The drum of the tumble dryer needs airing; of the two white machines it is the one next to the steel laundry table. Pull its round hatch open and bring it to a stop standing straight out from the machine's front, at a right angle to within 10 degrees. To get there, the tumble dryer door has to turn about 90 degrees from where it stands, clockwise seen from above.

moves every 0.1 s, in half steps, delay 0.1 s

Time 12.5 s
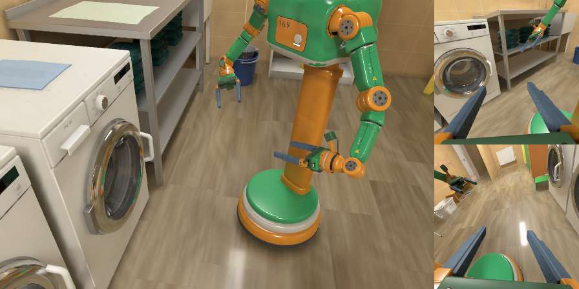C536 R520666546505540409409539512080e545600599 L562659460432525569571502570080e617607450

hold
R484498499502502500500 L487494505498500498500
R456494495505504503500 L466482515497500495500
R430488493509504506500 L446470525493498494500
R409484493513506507500 L429462534491498492500
R399478493515510507500 L422456541493498492500
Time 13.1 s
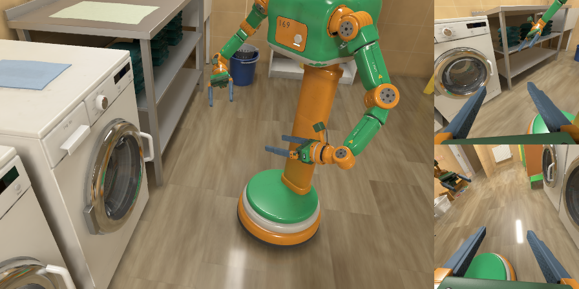C536 R508664545502545411408536516080e541599599 L553655464433531568571502570080e622605450

R397474492516510510500 L417454542493496492500
R397468492516510510500 L417454542491496492500
R399462495514510509460 L419454542491498492475
R402458498514510509500 L420456540493498492500
R404454498516512510500 L417458542493498492500
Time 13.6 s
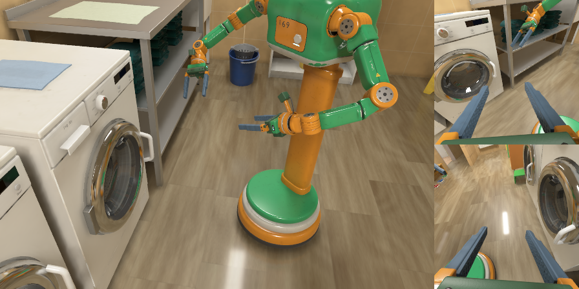C536 R480655543491558419408526528063e528592599 L530643476436542564570501571059e618602446

R410448501518512510500 L417458544491498492500
R414442502516510512500 L419458542491498492500
R416438502516510512500 L421458543491498492500
R419432505516512510500 L421460544491498492500
R425426506516512510500 L419462544491498492500
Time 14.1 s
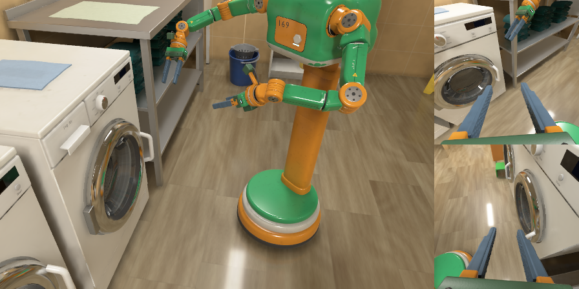C536 R455640544479569431409512540040e516582596 L507632488439553559570500572055e596602443

R433422508518510510500 L419462544491496492500
R447434509514508509500 L435468535491496494500
R466452505509506508500 L456478523495498497500
R485472501 L479488512498500498500
R496488499 L495496503
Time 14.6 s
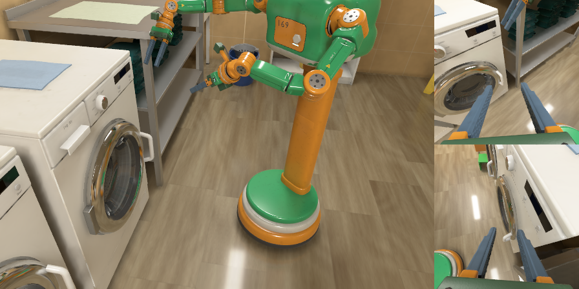C536 R440623546469576443412500548040e509577592 L489625498442561554568500573055e573597449

hold
hold
R504500499
hold
hold
L504498499
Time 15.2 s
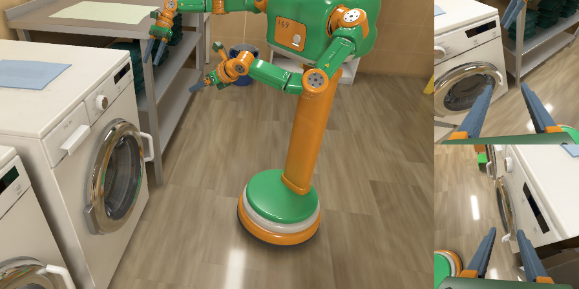C536 R440623546469575442412500548040e509577591 L489625498442561554568500573055e572596450

hold
hold
hold
R504500499 L502502500
R504506499e498508498 L502506500e499510504
R504514501e498516498 L504514499e499518504
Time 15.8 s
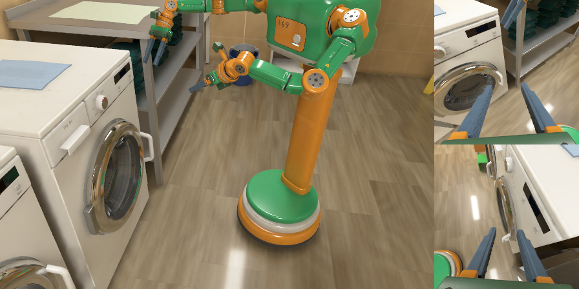C536 R440624546469575442412500548040e509578591 L489625498442561554568500573055e572597450

R504520501e498524498 L504520499e498522502
R504526499e498530498 L502526500e498528502
R502532498e498538498 L502534500e498534502
R502538500e498542498 L502540500e498540502
R504544501e498544498 L502544500e500542502
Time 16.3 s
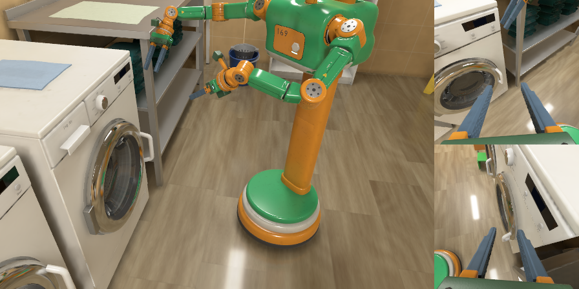C536 R440632546469575442412500548040e509586591 L489634498442561554568500573055e572606450

R504550499e500546498 L502550500e501544504
R504544499e498544498 L504546499e500542502
R502540500e498542498 L504540499e500540500
R502538500e498542498 L502538500e498540502
R504540499e500544498 L502542500e498542502
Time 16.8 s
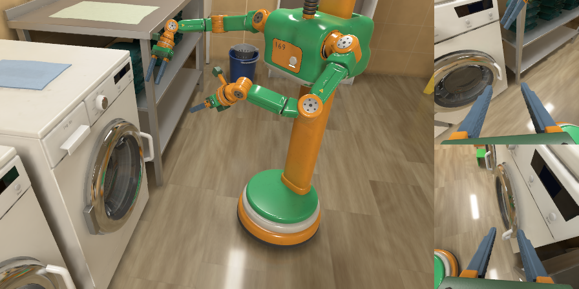C536 R440644546469575442412500548040e509596591 L489645498442561554568500573055e572615451

R504542499e500546498 L502542498e498542502
R502540500e498544498 L502542498e498542502
R504540501e498544498 L502542500e498542502
R504538501e500544498 L502538500e498540500
R502540498e498544498 L502540500e498540500
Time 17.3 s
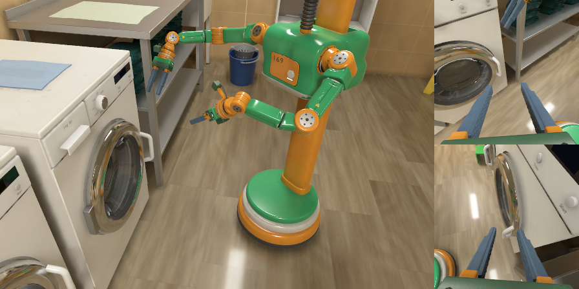C536 R440656546469575442412500548040e509608591 L489658498442561554568500573055e572627451

R502542498e498544498 L504544501e500542502
R502540500e500542498 L502540498e500542502
R504538501e500542500 L502536498e498540502
R504540501e500544498 L502540500e498540502
R502540498e498542498 L502540500e498540502
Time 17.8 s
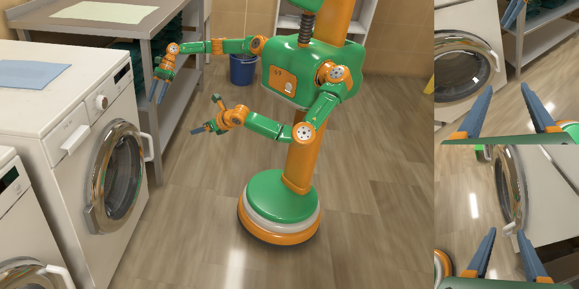C536 R440667546469575442412500548040e509619591 L489669498442561554568500573055e572639451

R502538498e498542498 L502538500e498540500
R502538500e500544498 L502540500e498542500
R504542501e500546498 L502544500e500544502
R504544501e500544498 L502544500e500542502
R502540498e498542498 L502540498e500540500
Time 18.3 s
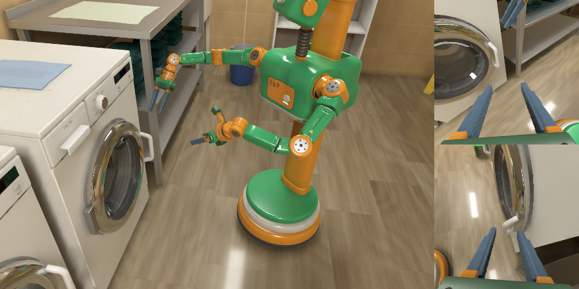C536 R440679546469575442412500548040e509631591 L489681498442561554568500573055e572651451

R502538498e498542498 L502540498e500540500
R502538500e500542498 L502540500e500540502
R504536501e500540500 L502536500e498538502
R504538501e500542500 L502538500e500540500
R502540498e498544498 L502540500e500540500
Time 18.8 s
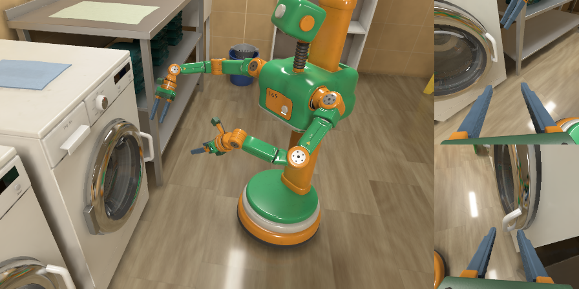C536 R440690546469575442412500548040e509642591 L489692498442561554568500573055e572662451

R502540498e498542498 L502540500e500540502
R502538500e498540498 L502538498e500540502
R502536500e500540498 L502538498e500540500
R502538498e500542498 L502540500e498540500
R502542500e500544498 L502542500e498542502
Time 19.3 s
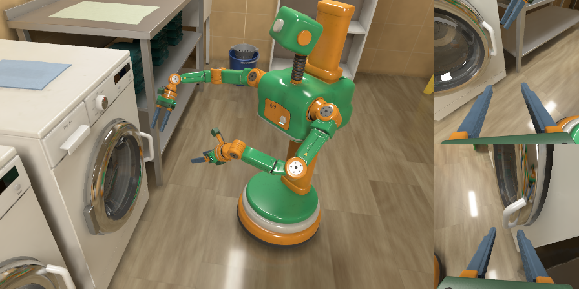C536 R440703546469575442412500548040e509656591 L489704498442561554568500573055e572676451

R502540500e500542500 L502538500e498540502
R502532498e500540500 L502532500e498538500
R502524500e500536500 L502526500e497534497
R502518500e500528500 L500520498e498524500
R504512499e500516498 L500514498e500514502
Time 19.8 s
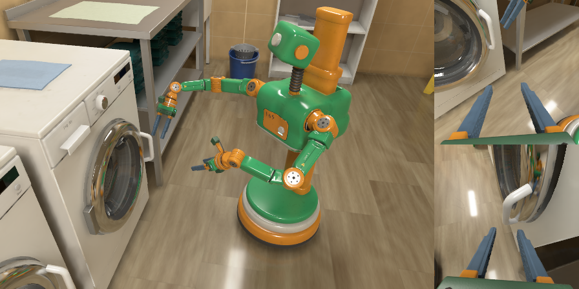C536 R440711546469575442412500548040e509665591 L489713498442561554568500573055e572684450

R504506499 L502506500
R502502500
hold
hold
R488510471502502500500
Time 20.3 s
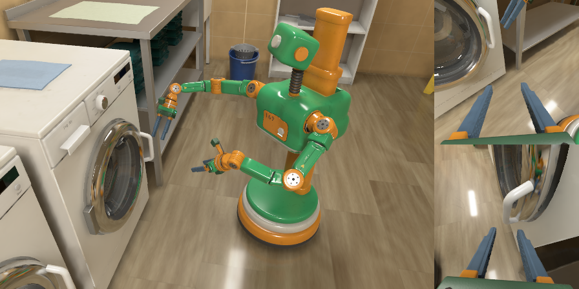C536 R440712546469575442412500548040e509666591 L489714498442561554568500573055e572686450

R473518443
R470518438
R474514447
R481510463
R489506477500502500497
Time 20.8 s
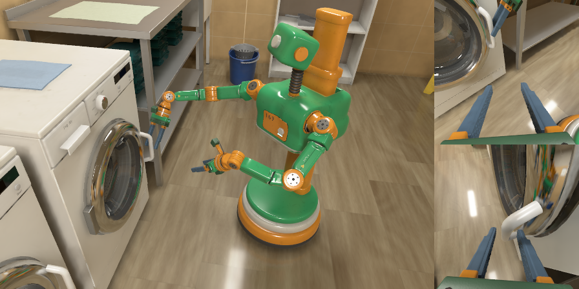C536 R433717533469576443412500548039e502671577 L489714498442561554568500573055e572686451

R493502486
R496504491500500502463
hold
hold
hold
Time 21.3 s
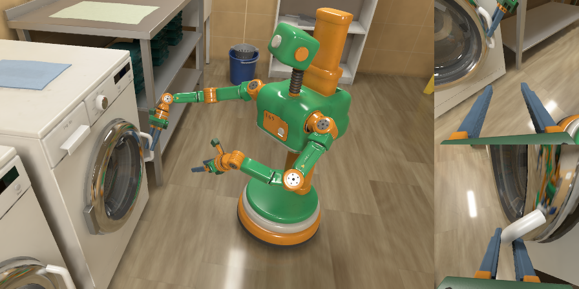C536 R432717531469576443413501549019e501671575 L489714497442561554568500573055e572686451

R498500500
hold
hold
R507500497502500500500
R516500493
R529500490504500499500
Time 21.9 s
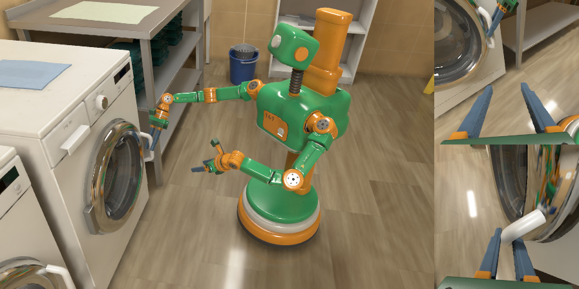C536 R432717531468576443413501549019e501671575 L489714498442561554568500573055e572686451

R544500485506498499500
R560500476509498498500
R565500473509498498500 L500500500
R575500467509500498500
R580500460511500496500 L502500500
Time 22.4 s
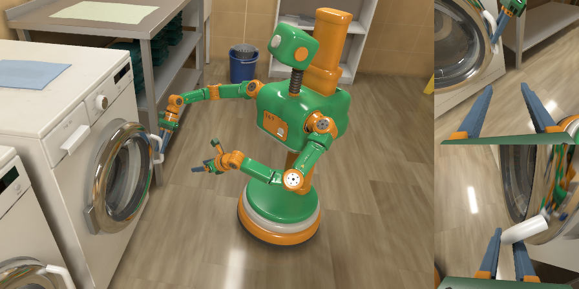C536 R446717525470580447413501550019e506671585 L489714498442561554568500573055e572686451

R581500456511500496500
R578498451509500498500
R576498449509500498500
R572498448507500497500
R561498452506498499500 L502498498
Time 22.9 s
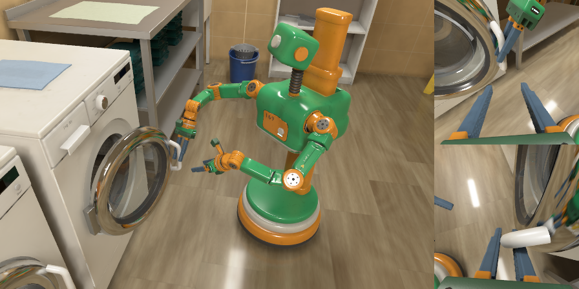C536 R467718512473585455415500552019e507671586 L489714498442561554568500573055e572686451

R550498458504496499500
R538498467
R525498477
R513496488
hold
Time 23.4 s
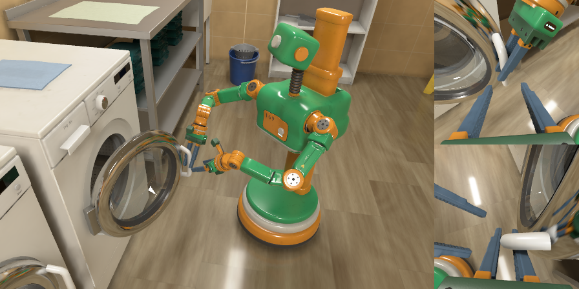C536 R478718503474586456414500551019e505676579 L489714498442561554568500573055e572686451

R502496498502498500500
L502500500
hold
R500496500502498500515
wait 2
R502500500
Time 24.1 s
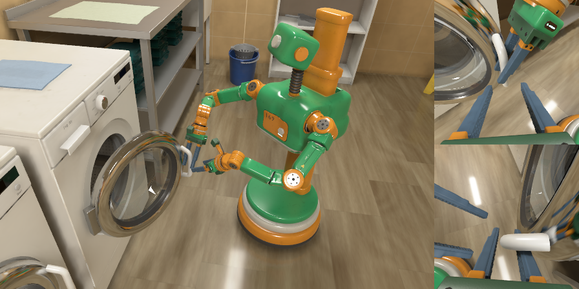C536 R478718503474586456414500551034e504676578 L489714498442561554568500573055e572686451

R503498503
R513490517
R521478535 L500500502
R526462551 L492502509
R528450561500500498514 L482506517
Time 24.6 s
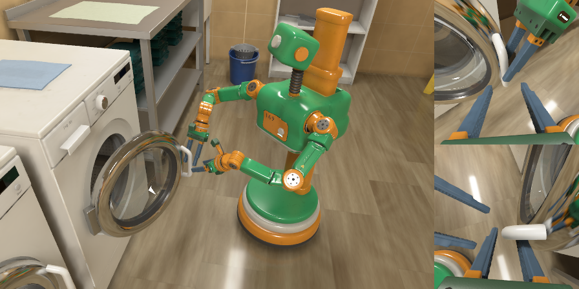C536 R480715507474586456414500551034e505674582 L489714498442561554568500573055e572686451

R523440564 L472512527498498500500
R516436559502500498536 L464514533
R510442549 L464514533
R504452538 L469512528
R502472521 L479508520
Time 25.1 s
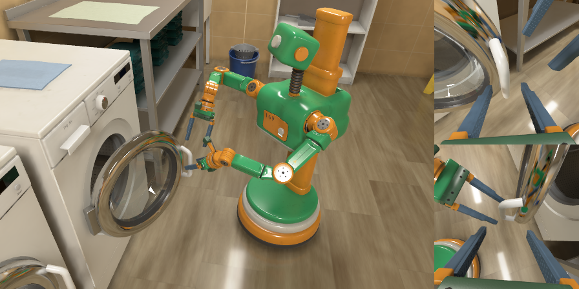C536 R485699523474586457414500551080e513654597 L481718505443562554568500573055e564685459

R503490507 L487504512
L493500505
hold
L502500500
L502500500500500500482
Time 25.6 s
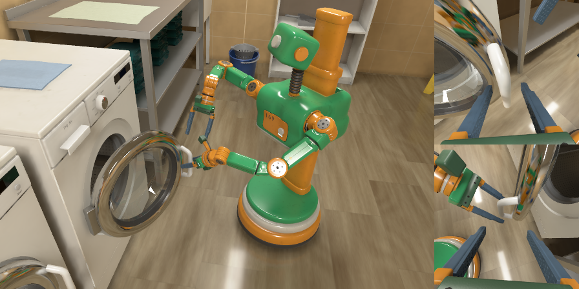C536 R485696525475587457414500551080e516650599 L477719508442561554568500573055e561684463

hold
hold
L500500500
L500500500500500502463
L502498500
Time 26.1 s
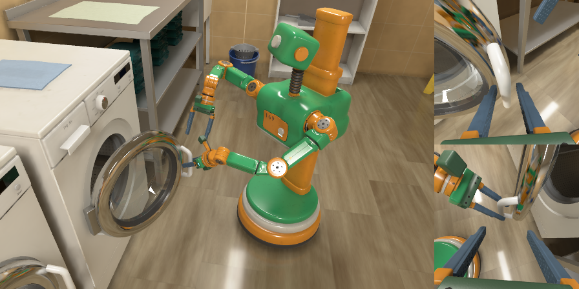C536 R485696525475587457414500551080e516650599 L477719509442561554568500573027e561684463

hold
hold
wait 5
R504500501
hold
hold
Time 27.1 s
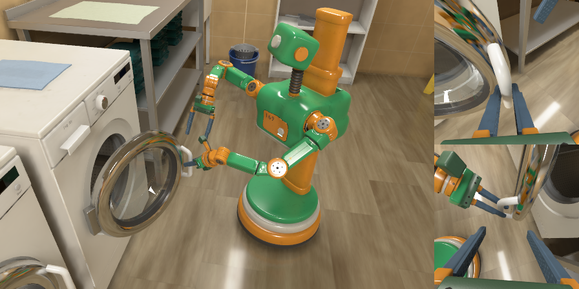C536 R486696525475587457414500551080e516650599 L477719508441561553568501573019e561684463

hold
L517498489501496496500
R502498500 L530500474499492496500
L542500456499488494500
R502498500 L551500441498482491500
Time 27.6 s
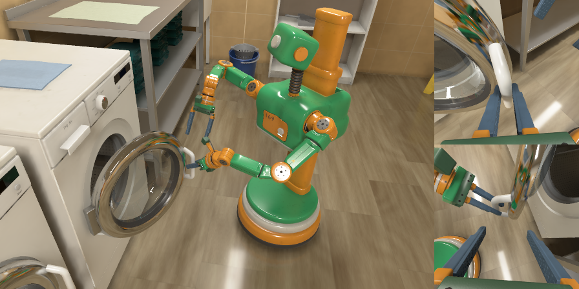C536 R486696526475587457414500551080e516650600 L481719504440562550565502576019e564685459

L557502426496480489500
L559502416497478487500
L556502410497478487500
L550502408498478489500
L545502403498478489500
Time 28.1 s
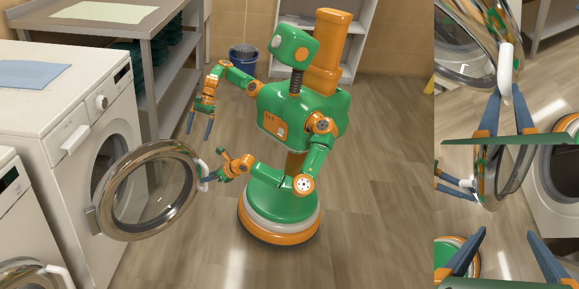C536 R486696526475587457414500551080e516649600 L496719482436568535550502587019e580687445

L540504400500478490500
L534504397500478492500
L528504396500478492500
L523504394501476494500
L517504393503476497500
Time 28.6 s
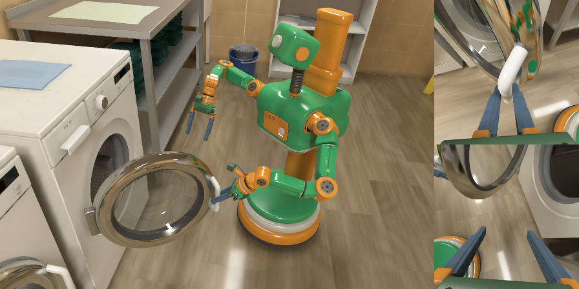C536 R486696525475587457414500551080e516650600 L506719454434572522533501594019e594682437

L513504392502476498500
L509504391502476500500
L503504390503476503500
L499504389503476505500
L493504390502474509500
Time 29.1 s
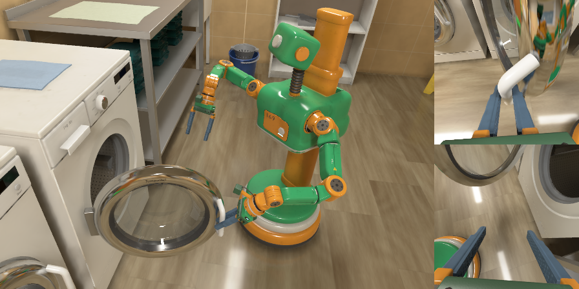C536 R486695526475587457414500551080e516650600 L508719422428569508511501599019e599679434

L488502393502474511500
L486502405501476513500
L485502419499478512500
L488502440500482508500
L492502461501488506500
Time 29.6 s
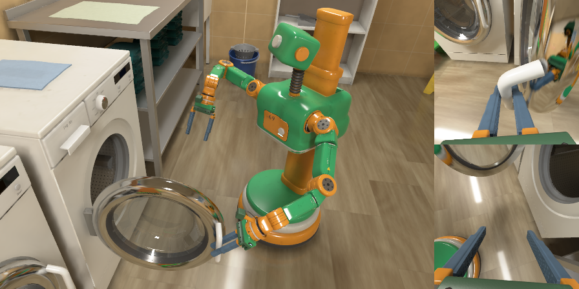C536 R486696526475587457414500551080e516650600 L504718400421561495494500600019e591679435

L496504479499492504500
hold
hold
hold
L502504498500500500515
hold
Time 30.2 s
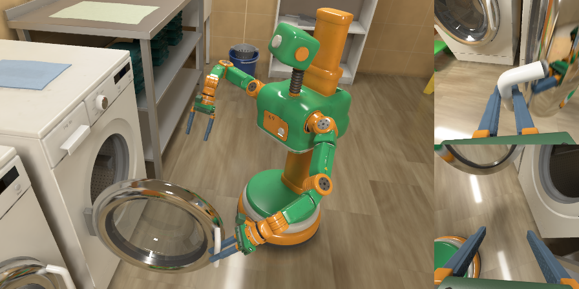C536 R486696526475587457414500551080e516650600 L503718396420559492490500599019e588678436

L500500500500498500500
hold
L514494501
L534488503
L556484506
